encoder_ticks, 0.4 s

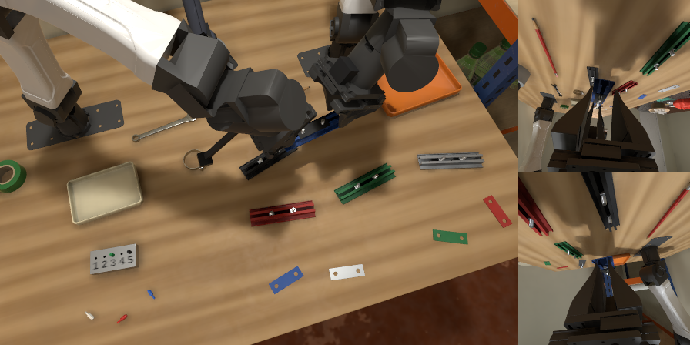R joints 54 16 99 33 61 -37, 271 89 96, -12 67 -73, -98 -17 0, 15. L joints 17 -22 128 58 62 -59, 254 192 103, 10 -52 -85, 98 18 1, 36. Camera 532 -24 639, -37 9 -93, 29 96 -2
2659,2228,3171,2418,2738,1622,15,2244,1793,3502,2712,2759,1379,36

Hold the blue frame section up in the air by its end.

2659,2228,3171,2418,2738,1622,5,2244,1793,3504,2714,2760,1376,22
